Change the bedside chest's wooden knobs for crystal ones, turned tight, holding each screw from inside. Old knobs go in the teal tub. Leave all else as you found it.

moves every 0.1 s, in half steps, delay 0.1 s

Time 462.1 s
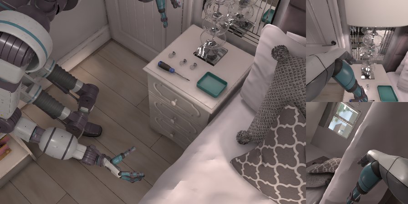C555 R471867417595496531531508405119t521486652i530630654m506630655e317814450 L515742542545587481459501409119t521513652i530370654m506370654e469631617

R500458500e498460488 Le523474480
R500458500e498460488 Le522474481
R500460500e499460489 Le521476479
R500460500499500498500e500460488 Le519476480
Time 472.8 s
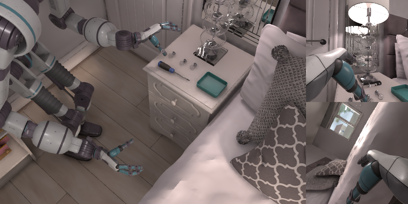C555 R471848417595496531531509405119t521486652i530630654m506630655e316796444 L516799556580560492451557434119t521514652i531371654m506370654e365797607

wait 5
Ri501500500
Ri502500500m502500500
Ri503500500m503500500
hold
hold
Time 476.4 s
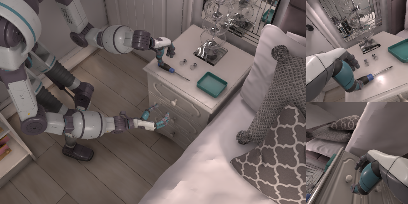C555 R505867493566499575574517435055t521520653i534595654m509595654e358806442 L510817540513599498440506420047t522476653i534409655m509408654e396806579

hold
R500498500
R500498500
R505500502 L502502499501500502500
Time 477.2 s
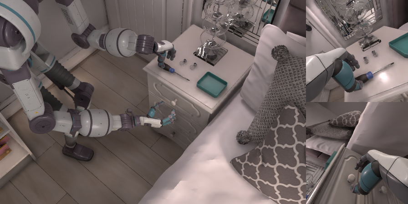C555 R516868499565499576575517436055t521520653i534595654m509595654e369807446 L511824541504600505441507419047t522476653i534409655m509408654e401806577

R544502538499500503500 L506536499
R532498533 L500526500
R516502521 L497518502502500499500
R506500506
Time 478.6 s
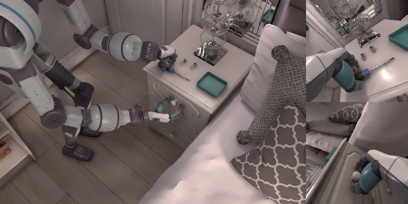C555 R522868504565500576575518436054t522521653i534595654m509595654e377806451 L512829541502600507442507419047t522476653i534409655m509408654e402806576

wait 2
Rt499499500 L500502500
L497504499
L496506500
L497506499
L500506500
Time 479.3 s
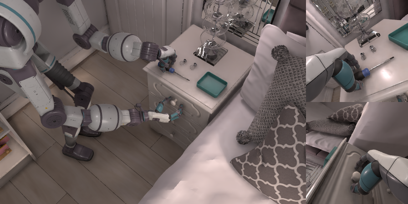C555 R522868504565500576575518436054t521521653i534595654m509595654e377806451 L511830541502600507442507419047t522476653i534409655m509408654e401806576

L500506500
L500506500
L500506500
L500500500
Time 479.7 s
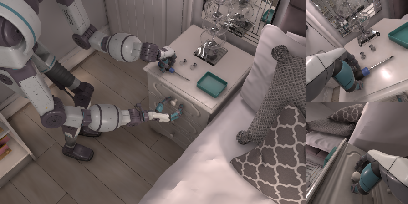C555 R522868504565500576575518436054t521520653i534595654m509595654e377806451 L511831540502600507442507419047t522475653i534409655m509408654e400806576

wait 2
Rt501500500
Rt501501500
hold
R497500499t500503500i500498500m500498500 Lt500498500i500503500m500502500
R491496496t500505500i500495500m500495500 L500500500500502500500t500495500i500505500m500505500
R484494493t500505500 Li500505500
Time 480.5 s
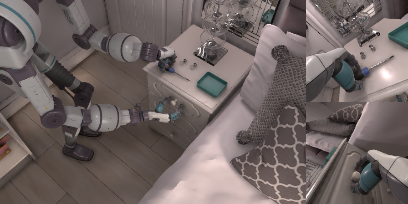C555 R521868504565500576575518436050t521523653i534593654m509593654e376807451 L511831540502600507441507419042t522474653i534411655m509410654e400806576

R481494490t500505500i500495500m500495500 L500500500500502500500t500496500i500505500m500505500
R482496492t500504500i500496500m500495500 Lt500496500i500505500m500505500
R491496496501500502500t500504500i500496500m500495500 Lt500496500i500505500m500505500
Rt500504500i500496500m500495500 Lt500496500i500505500m500505500
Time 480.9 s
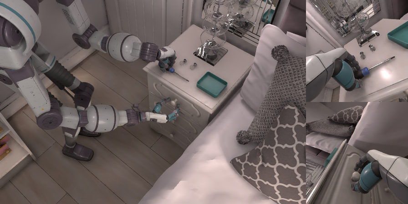C555 R518867502565500576575518436040t522528653i534588654m509587654e371807449 L511831540502600507441507420032t522469653i534417655m509416655e400806577

R500500500t500504500i500496500m500495500 Lt500501500i500505500m501500500
Rt500505500i500496500m500495500 L500500500500498500500i500505500
Rt500505500i500496500m500495500 Lt501489498i499504499m500505498
Rt500505500i500496500m500495500 Lt502474493i498510497m499512496
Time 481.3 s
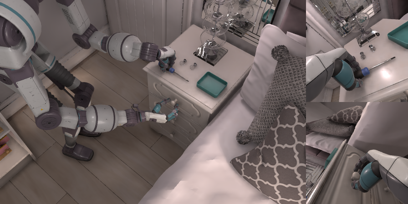C555 R518867502565501576574519436029t522533653i534583654m509581654e371807449 L511831540502600507441507419030t522470653i534422655m510417655e400806576

Rt499500500i500496500m500495500 Lt502470491i498511495m499513495
R500500500499500498500t500503499i500499500m500499500 Li499513495m499513495
Rt501518495i499493498m499493497 Li499513496
Rt503533489i498487495m499487493
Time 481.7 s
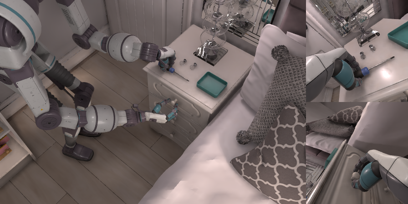C555 R518867502565500576575518436025t522534653i534580655m509578655e371807449 L511831540502600507441507419026t522467653i534422654m509419654e400806576

Rt504539485i498483494m499483492
hold
Ri497482494
hold
Rm499483492 L500492500
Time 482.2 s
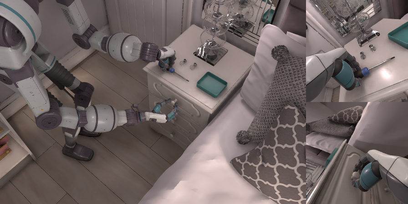C555 R518867503565500576575518436022t522536653i534580654m509577654e371807450 L511831540502600507441507419026t522467653i534422654m509419654e400806576

R499500494 L500464496500502500500
R495500491 L498442488500506500500
R492500486 L494442473500516500500t503470491i498513496m499513496
R490500485 L492456461500524500500t503468489i498515495m499515495e512498514
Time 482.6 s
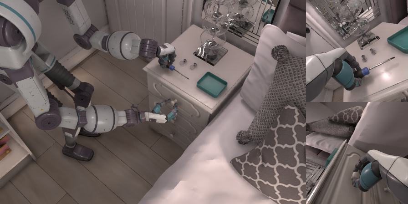C555 R517867501565500576575518436022t522536653i534580654m509577654e371807449 L510820537503600507435507425025t522467653i534422654m509419654e403806576

R488500482 L491468455500530500500t504464487i497517494m499517494
R483500477 L491476450500532500500t504462486i497518494m499518493
R480500472 L491482450500532500500
R475500468 L491484450500532500500
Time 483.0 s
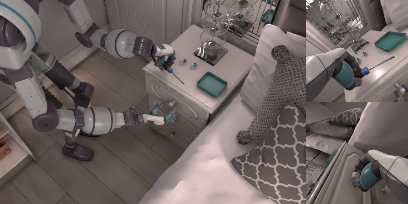C555 R513867497565500576575518436022t522536653i534580654m509577654e367806445 L508815526505600507419508442025t522467653i533423654m510420654e404806579

R471500464 L491488455499532498500e505496522
R468500458 L493490458498532497500e504494528
R463500454 L493496463498532497500e501494531
R457500448 L494500464499532494500
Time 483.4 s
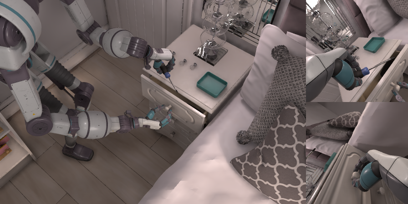C555 R507867490565501576575518436022t522536653i534580654m509577654e361805439 L507814518508600506409510460025t522467653i533423654m510420654e406804584

R455500443 L496500468498532492500
R452500442 L495500471498532492500
R451502440 L496502472501530493500
R449502437 L495504471501530493500
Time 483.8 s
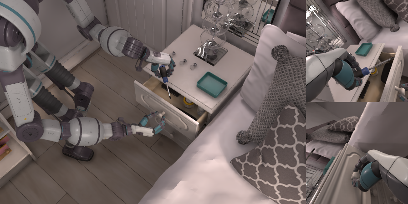C555 R496867477565501576574518436022t522536653i534580654m509577654e353803430 L506814511515599504402516485025t522467653i533423654m510420654e406803591

R449502437 L497504470498532492500
R447502438 L495504471498532492500e508486548
R450502439 L496502472498532492500e513484548
R452502442 L498502471498532492500e515484544
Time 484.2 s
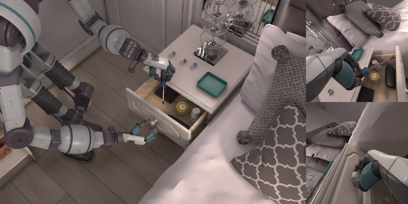C555 R487867467565500576574518436022t522536653i534580654m509577654e345798420 L506814505521598500402521505025t522467653i533423654m510420654e408800599

R454502446 L498502471498532492500
R457502448 L496502472498532492500
R460502453 L496502472498532492500
R466502459 L498502471499530494500
